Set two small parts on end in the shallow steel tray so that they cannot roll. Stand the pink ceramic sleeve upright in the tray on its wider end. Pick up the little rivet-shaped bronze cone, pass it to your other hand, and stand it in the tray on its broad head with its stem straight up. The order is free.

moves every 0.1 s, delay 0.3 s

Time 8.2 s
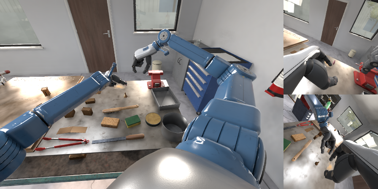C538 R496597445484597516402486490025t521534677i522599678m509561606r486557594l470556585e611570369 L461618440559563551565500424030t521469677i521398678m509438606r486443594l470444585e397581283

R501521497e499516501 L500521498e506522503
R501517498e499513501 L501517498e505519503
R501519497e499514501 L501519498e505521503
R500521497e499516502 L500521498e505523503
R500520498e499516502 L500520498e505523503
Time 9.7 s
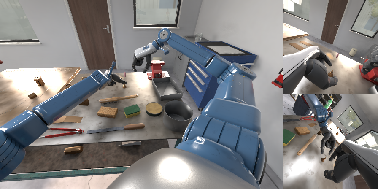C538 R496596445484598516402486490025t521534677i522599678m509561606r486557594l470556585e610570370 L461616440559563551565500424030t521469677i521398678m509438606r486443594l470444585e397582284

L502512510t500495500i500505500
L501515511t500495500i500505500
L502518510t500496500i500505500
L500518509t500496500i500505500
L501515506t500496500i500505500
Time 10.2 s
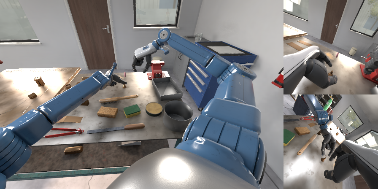C538 R496596445484598516402486490025t521534677i522599678m509561606r486557594l470556585e610570370 L462621445559563550564500423023t521464677i522402678m509438606r486443594l470444585e402583286

L500511502t500496500i500505500
L500507500t500496500i500505500
L500504499t500496500i500505500
L501502498t500496500i500506500
L501501498t500496500i500506500
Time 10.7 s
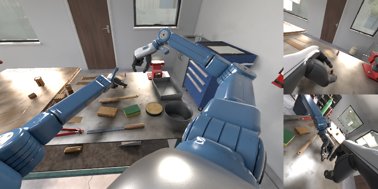C538 R496596445484598516402486490025t521534677i522599678m509561606r486557594l470556585e610570370 L462628448559563550564500424014t522458677i522409678m509438606r486443594l470444585e407586288

L500500498t499496500i500506500
Lt500496500i501506500
Lt500495500i501506500
Lt500495500i501506500
Lt500499500i500503499
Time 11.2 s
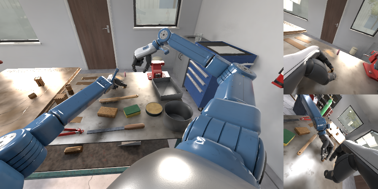C538 R496596445484598516402486490025t521534677i522599678m509561606r486557594l470556585e610570370 L462630448559563550565500424002t521452677i523418679m509438606r486443594l470444585e408587288

L501499498t500496498i500506497m500500499r500500499l500500499
Lt500492497i501509496m500500495r500500496l500500496e506497504
Lt501489497i502510497l501500496
Lt501490497m500500495r500500496l501499496
Lm500500495r500500496l501499496
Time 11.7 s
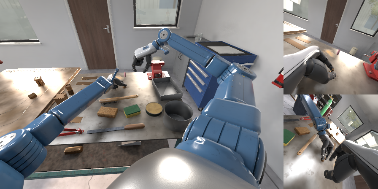C538 R496596445484598516402486490025t521534677i522599678m509561606r486557594l470556585e610570370 L462630448559563550565500424000t521449676i523422678m509438604r486443592l470444583e408587288

Lr500499496
Lm500500496r500499496l500499497
Lm500500496r500499496l500499497
R496500496500498500500 L500498498500500499500
R492502495500497500500 L500496498m500500496r499499496l500499497
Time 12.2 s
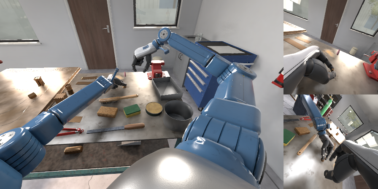C538 R496596445484598516402486490025t521534677i522599678m509561606r486557594l470556585e610570370 L462629448559563550565500424000t522449676i524422678m509438597r486443586l470443578e408586288

R490503494500496500500 L500494498t500493498i501508497m500499496l500499497
R491504494501495500500 L500491497t500496499i500505498r500498498l500499498
R491503494501495500500 L501484497500503500500t501497500i500503499m500499501r500498501l501500501
R491504493500496500500 L501477497500506500500t501497499m500500503r500499502l501501502
R491503494500496501500 L504473494500510500500t500498500i500502500r500500503l501501503
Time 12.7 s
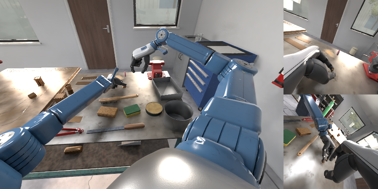C538 R492597444484598515402486485025t521534677i522599678m509561606r486557594l470556585e610565371 L462628448559563550565500424000t521448676i523423678m509437590r486442580l469441573e408586288

R491504494500496501500 L508474489500513500500t500497499i500503499r500500501l500501501e497485502
R490503494500496501500 L515479482500515500500t500502501i500498501m500501513r500502511l501503510e494490499
R490503493500496500500 L519483477501516500500t500499501i500500501e493497498
R491503493500495500500 L521490474500514500500t500498501i500501501
R491503494500495501500 L520494475500512500500t500496500
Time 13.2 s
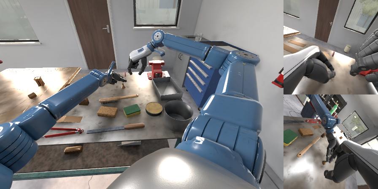C538 R486600442483598514404486477025t521534677i522599678m509561606r486557594l470556585e607554373 L465617445567563539551500414000t522445676i524426677m509438597r486442586l470443578e403578287

R492503494500496501500 L517498480500510499500t500499500e499506498
R494502495500497500500 L510499487500506499500t500495498i501506498m500500499r500500499l500500499
Lt501491497i502510497m500501495r500500496l500500496
Ll501499496
Lt500496499i500504499m500500495r500500496l501499496
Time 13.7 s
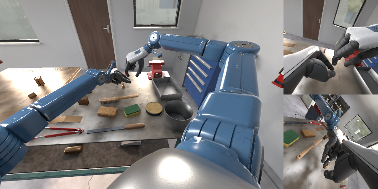C538 R482602440482598512406486470025t521534677i522599678m509561606r486557594l470556585e603545374 L475614435573563527534500406000t522444677i524426678m509438605r486442593l470445585e399579285

R502498498 L500498498500500500500t500497499i500503499m500500496r500500497
R508496501500503500500 L497499498500497500500t500503500i500496501m500500499r500500499
R517493504500507500500 L493500499500495500500t500515500i499483501m500500504r500500503l500500502
R526490507500511500500 L492501499500494500500t500521501i498473500m500500507l500501505
R530489509500513500500 L492501500500494500500t500521500i498476500r500500503
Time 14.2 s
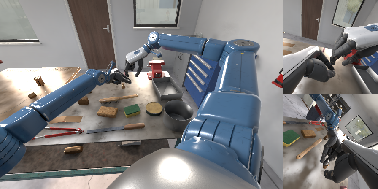C538 R483602440482598512405487471025t521534677i522599678m509561606r486557594l470556585e604546374 L474614434573563527535500406000t521445677i524426679m509439598r486443588l470444579e398578285

R525491507500511500500 L492501500500493501500i499486499r500500503
R518494504500508499500 L491501500500493500500i499495499
R510496501 L491500499500494500500e501499500
R504496499501502499500 L490501499500494500500e502500501
L491500499500494500500e502499501
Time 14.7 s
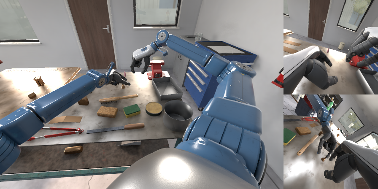C538 R494598445483597515402485488025t521534677i522599678m509561606r486557594l470556585e609568370 L470615435570563535545500410030t521469677i522398679m509439605r486443593l470445584e396578284

L492502499500493500500e503503501
L492501500500493501500
L492501500500494501500
L492501500500494500500
L492501500500494500500
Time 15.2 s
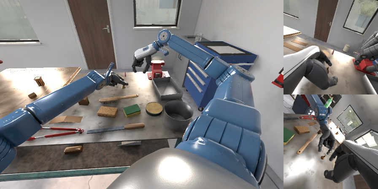C538 R496598446484597516401486491025t521534677i522599678m509561606r486557594l470556585e610572370 L464617437565563543556500417031t521470677i521397678m509439605r486443593l470445584e394578283

L492501500500494500500
R501498497 L493500500501494500500
L496500499
L498499499500498500500
hold
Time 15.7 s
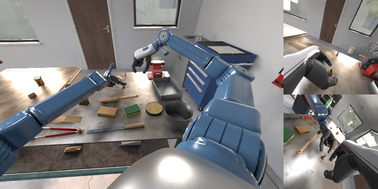C538 R496598446484597516401486491025t521534677i522599678m509561606r486557594l470556585e610572370 L460618438560563549563500422031t521470677i521397678m509439605r486443593l470445584e394580282

L500499498
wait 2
L501501502t500497500i500501500
L501505506t500495500i500504500
L502509510t500494500
L501512511i500505500
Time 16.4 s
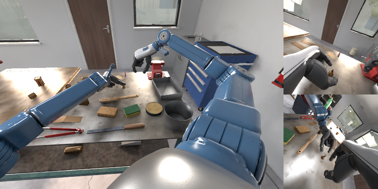C538 R496598446484597516401486491025t521534677i522599678m509561606r486557594l470556585e610572370 L459618438559563551565500424031t521470677i521397678m509439605r486443593l470445584e394581282

L501513510t500496500i500505500
L500513509501500500500t500496500i500505500e518504508
L501511505t500496500i500505500
L501508502t500496500i500505500
L500506500t500496500i500505500
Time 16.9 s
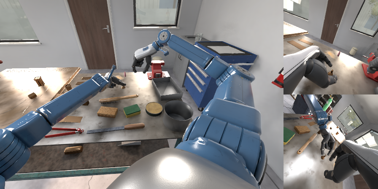C538 R496598446484597516401486491025t521534677i522599678m509561606r486557594l470556585e610572370 L459624444559563550565500424020t522462677i522403678m509439605r486443593l470445584e401583286

L501503500t500496500i500505500
L500501499t499496500i500505500
L501500498t499496500i500505500
L500500498t500496500i501505500
Lt500496500i500506500
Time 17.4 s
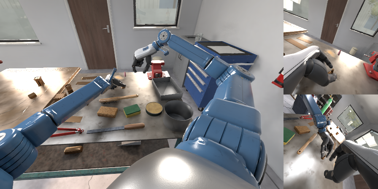C538 R496598446484597516401486491025t521534677i522599678m509561606r486557594l470556585e610572370 L459628446559563550565500424011t522457677i522410678m509439605r486443593l470445584e403585286

Lt500496500i500505500
Lt500496500i500506500
Lt500496500i501506500
Lt500499500i501503499
Lt500495498i501506497m500500498r500500499l500499499
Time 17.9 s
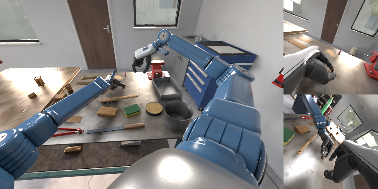C538 R496598446484597516401486491025t521534677i522599678m509561606r486557594l470556585e610572370 L459629446559563551565500424000t521450677i522419679m509439605r486443593l470445584e404585286

Lt501492497i501508497m500501495r500500496l501500496
Lt501494498i501505498l501499496
Li501505499m500500495r499500496l501499496
Lm500500496r499500496l500499497
Lt500495499m500499496r500499496l500499497
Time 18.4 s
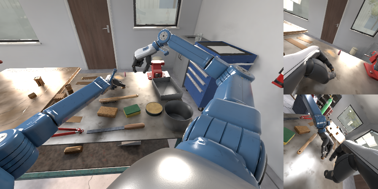C538 R496598446484597516401486491025t521534677i522599678m509561606r486557594l470556585e610572370 L459629446559563551565500424000t521449676i523421678m509439603r486443592l470444583e404585286

Lm500499497
L501498498
L501497498
L501496498
R500499497500499500500 L500495498
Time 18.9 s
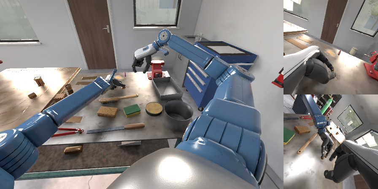C538 R496598446484597516401486491025t521534677i522599678m509561606r486557594l470556585e610572370 L459629446559563551565500424000t522449677i523421679m509438596r486442585l470443577e404585286

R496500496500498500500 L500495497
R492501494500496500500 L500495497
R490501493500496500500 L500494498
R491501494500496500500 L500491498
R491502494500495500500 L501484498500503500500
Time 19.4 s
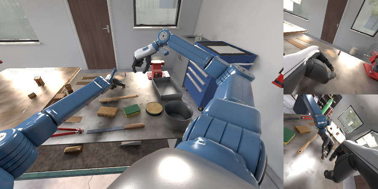C538 R494598445484597516402486489025t521534677i522599678m509561606r486557594l470556585e610569370 L459628446559563551565500424000t521449677i523421679m509438595r486442585l470443577e403585286

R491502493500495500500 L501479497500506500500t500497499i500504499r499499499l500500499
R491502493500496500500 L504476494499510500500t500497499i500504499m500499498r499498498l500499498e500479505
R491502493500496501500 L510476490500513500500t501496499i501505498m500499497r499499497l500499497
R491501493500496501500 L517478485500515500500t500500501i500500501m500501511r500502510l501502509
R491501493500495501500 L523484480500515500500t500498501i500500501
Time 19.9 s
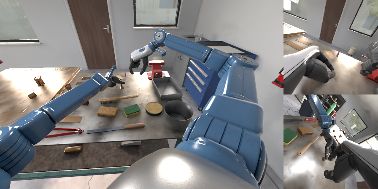C538 R490600443484598515403487481025t521534677i522599678m509561606r486557594l470556585e608559372 L460622446561563548562500421000t522445676i524426677m509438595r486442585l470443577e402581286

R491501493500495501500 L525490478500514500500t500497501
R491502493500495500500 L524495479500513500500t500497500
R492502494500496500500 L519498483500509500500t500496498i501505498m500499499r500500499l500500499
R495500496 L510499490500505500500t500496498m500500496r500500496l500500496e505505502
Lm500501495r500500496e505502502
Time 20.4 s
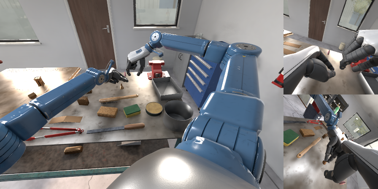C538 R484601441482598513405486473025t521534677i522599678m509561606r486557594l470556585e605547373 L469614439570563533542500409000t521444677i524425679m509439605r486443594l470444585e399576286

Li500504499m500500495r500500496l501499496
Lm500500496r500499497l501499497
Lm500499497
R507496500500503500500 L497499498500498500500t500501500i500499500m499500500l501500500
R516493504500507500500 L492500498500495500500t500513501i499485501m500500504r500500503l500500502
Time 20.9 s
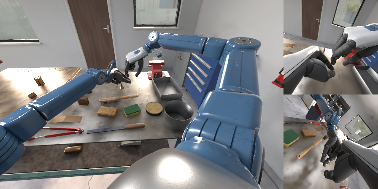C538 R482602440482598512406487470025t521534677i522599678m509561606r486557594l470556585e603543374 L474614434573563526534500406000t521444676i524426678m509439600r486443589l470444581e398577285

R524489506500510500500 L490500497500494500500t500520501i498477501m500500507r500500506l500501505
R528488507501511500500 L491501497500494500500t500522500i498476500m500501505r500501504l500502504
R525490506501510500500e508553494 L491501498500494500500i499485499m500500503r500500503l500500502
R520494505500508500500e503530496 L490501498500494500500l500500501
R512496501500505498500e502505498 L488501498500494500500
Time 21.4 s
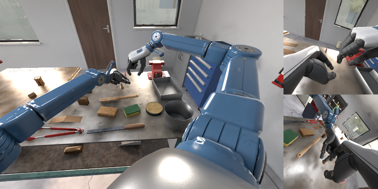C538 R488599443483598514403486480025t521534677i522599678m509561606r486557594l470556585e609562372 L471614435571563531540500408015t521460677i522409679m509438603r486443592l470444583e395576284

R505496499e500496501 L488501497500494500500e500500500
R501497497500501499500e499492502 L490501497500494500500e501500501
L490501498500493500500e501502500
L491502498500493500500
L491501499500494500500
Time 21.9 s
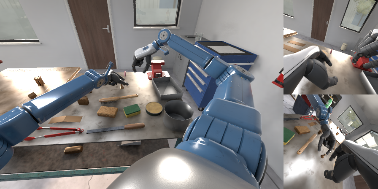C538 R496597446484597516402486490025t521534677i522599678m509561606r486557594l470556585e610573370 L465615435567563539550500413030t521469677i522398678m509438605r486443594l470444584e392576282

L490501499500494500500
L489500498501494500500
L490500498501494500500
R501498498 L491500498500494500500
L495500499500496500500
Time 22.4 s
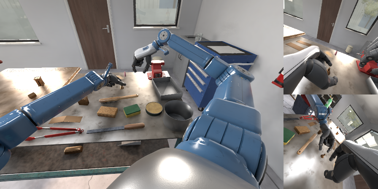C538 R496597446484597516401486491025t521534677i522599678m509561606r486557594l470556585e610572370 L459617435562563546560500420030t521470677i522398678m509438605r486443594l470444584e391579280

L498500499500498500500
hold
L500498498
hold
hold
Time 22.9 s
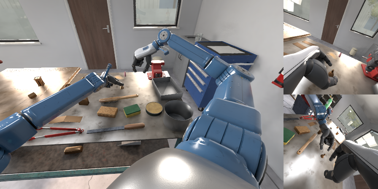C538 R496597446484597516401486491025t521534677i522599678m509561606r486557594l470556585e610572370 L456617436559563551565500424030t521470677i522398678m509438605r486443594l470444584e390581280

L501502502t500498500i499501500
L501505506t500495500i499504500
L501510510t500495500i500505500e516502509
L501512511i501504499r500500499e518503510
L501513511t500499500i500502500r499500500e519505509
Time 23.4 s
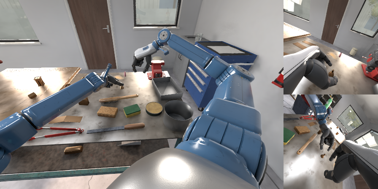C538 R496597446484597516401486491025t521534677i522599678m509561606r486557594l470556585e610572370 L456618436559563551565500424030t521469677i521398678m509438605r486443594l470444584e391581280

L501513509t500497500i500504500r500500501e519507509
L500511506t500495500r500500501e515506506
L501509502t500495500i500505500
L500506500t500495500i500505500
R500498497 L499503499t500495500i500505500
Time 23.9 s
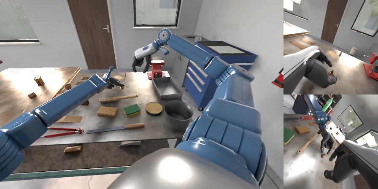C538 R496597446484597516401486491025t521534677i522599678m509561606r486557594l470556585e610572370 L456625443559563550565500424021t521463677i522404678m509438605r486443594l470444584e398583284

L500501499t500496500i500505500
L501501498t500496500i500505500
L501500498t500496500i500505500
Lt500495500i501505500
Lt500495500i501505500
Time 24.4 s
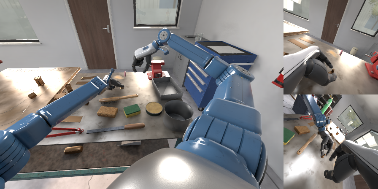C538 R496597446484597516401486491025t521534677i522599678m509561606r486557594l470556585e610572370 L456628444559563550565500424010t522456677i522411678m509438605r486443594l470444584e399584284

Lt500495500i501505500
Lt499495500i500505500
Lt499495500i500506500
Lt500497499i500504499r500500499
Lt501494497i501507497m500500497r500500496l501500497
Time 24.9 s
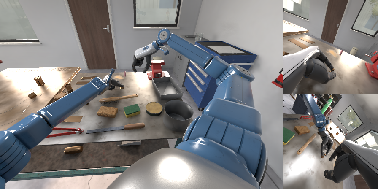C538 R496597446484597516401486491025t521534677i522599678m509561606r486557594l470556585e610572370 L456628444559563551565500424000t522448677i523419679m509438605r486443594l470444584e399584284

Lt501490496i502510496m500501495l501499496
Lm500500495r500500496
Lt501489497i502510497m500500495r500500496l501499496
Lm500500496r500500496
Lm500500496r500499496l500499497
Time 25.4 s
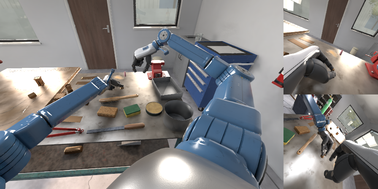C538 R496597446484597516401486491025t521534677i522599678m509561606r486557594l470556585e610572370 L456628444559563550565500424000t521447676i523421678m509439602r486443591l470444582e400584284

L500497498t501490497m500500496r500499496l500499497
L500496498m500500496r500499496l500499497
L500494498m500500496r500499496l500499497
L501493498
L500493498m500499497r499498498l500499498
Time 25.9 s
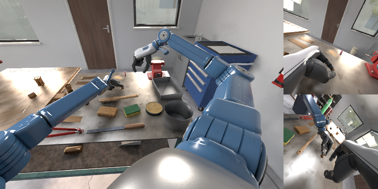C538 R496597446484597516401486491025t521534677i522599678m509561606r486557594l470556585e610572370 L456628444559563551565500424000t521447676i523421679m509438594r486442584l470442576e399584284

L500495498
Lm500498498r499498498
L500498498501500500500
hold
hold
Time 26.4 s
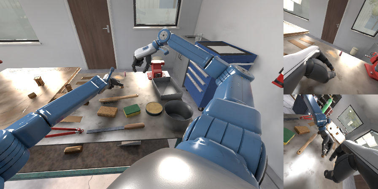C538 R496597446484597516401486491025t521534677i522599678m509561606r486557594l470556585e610572370 L456626444559563551565500424000t521447676i523421679m509437590r486440580l469441573e399583284

R496500495500498500500 L501496498
R491501493500496500500 L501492498499500500500
R488501492500495500500 L500485498499503500500
R489501493500495500500 L500480497500506500500e501483505
R490502493500496500500 L502477496501509500500
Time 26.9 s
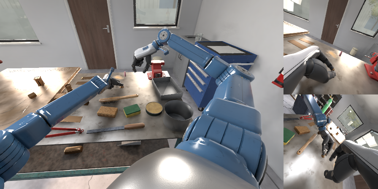C538 R494598445484597516402486489025t521534677i522599678m509561606r486557594l470556585e609569371 L456626444559563551565500424000t521447676i523421679m509436589r485439579l469441572e399583284

R490502493500496500500 L507478494500510500500
R490502492500496501500 L511481491500510500500
R490501492500496501500 L515485488500511500500
R490501492500495501500 L518489485500512500500
R489501493501495500500 L521492483500512500500e502502500
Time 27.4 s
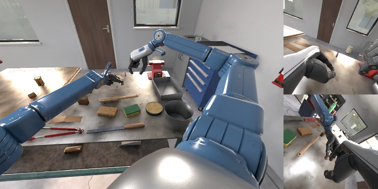C538 R488599443484598514403487481025t521534677i522599678m509561606r486557594l470556585e608554372 L459617442565563543555500417000t521447676i523421679m509436589r485439579l469441572e397575285

R489501492500496500500 L522495483500511500500e503503500
R488501492500496501500 L520497484500509499500
R489501493500496501500 L517498487500507499500
R491502494500496501500 L512498490500505500500
R495500495 L507498493500504500500
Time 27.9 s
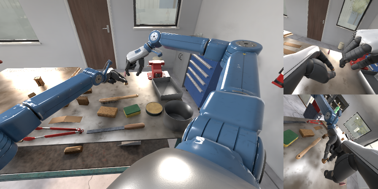C538 R482601440483598513405487473025t521534677i522599678m509561606r486557594l470556585e604543374 L469613435571563530538500408000t521447676i523421679m509436589r485439579l469441572e395575284

R498499496
hold
Ri499501501 L501498498t502490497
hold
hold
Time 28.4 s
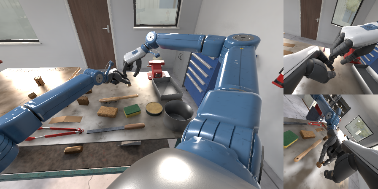C538 R478602438482598512406486469025t521534677i522599677m509561606r486557594l470556585e601540375 L473613432574563525532500405000t521447676i523421679m509436589r485439579l469441572e396577284

R499500496500499500500t500503499i499499500
R498502493t500504499i500498499m500501500
R497505491t501507499i501495499m500501497r500500498l501500498
R496508490t500502500i500498500m500501500r500500501l501500500
R496510490t500503500m500500501r500500501
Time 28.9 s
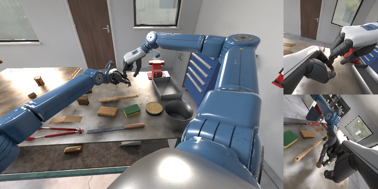C538 R478602438481598512406486468024t521535677i521598678m509561606r486557594l470556585e601540375 L473613432574563525532500405000t522447676i523421679m509436589r485439579l469441572e396577284

R496511491t500502501i499501502l500500501
R497511492t500503500i499500501
R498508493501500500500t500504500i500496500
R500505495t499505500i500494500
R500502496
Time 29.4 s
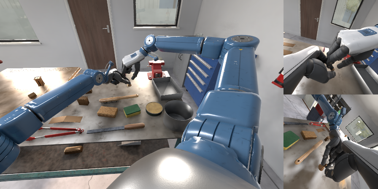C538 R476607435482598512406486468016t522540676i522594678m509562605r486557594l470556585e601541375 L473613432574563525532499405000t522447676i523421679m509436589r485439579l469441572e396577284

R500501497t500504500i501495500
Rt500504500i501494500
Rt500505500
Rt500505500i500495500
Rt500506500i500494500
